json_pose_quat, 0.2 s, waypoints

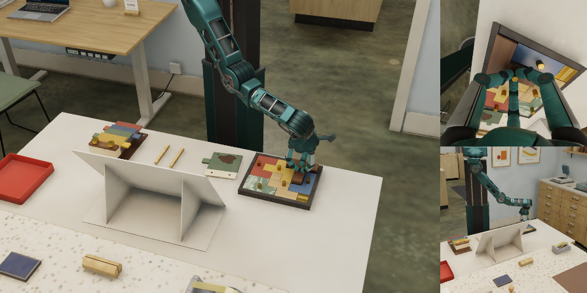R 61 447 894, 0 -3 -100, 97 25 -1, 6, tips 0 -9 151, 11 6 152, -11 6 152. Base. Camera 1158 1113 1995, -57 -54 -62, -66 75 -4
{"arm": {"position": [0.061, 0.447, 0.894], "rotation": [0.009, 0.612, 0.790, -0.012], "gripper": 0.006, "thumb": [0.000, -0.009, 0.151], "index": [0.011, 0.006, 0.152], "middle": [-0.011, 0.006, 0.152]}, "base": [0.000, 0.000, 0.000]}

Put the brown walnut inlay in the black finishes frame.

{"arm": {"position": [0.061, 0.448, 0.891], "rotation": [0.006, 0.607, 0.794, -0.011], "gripper": 0.023, "thumb": [0.000, 0.011, 0.138], "index": [-0.023, -0.009, 0.125], "middle": [0.023, -0.007, 0.125]}}
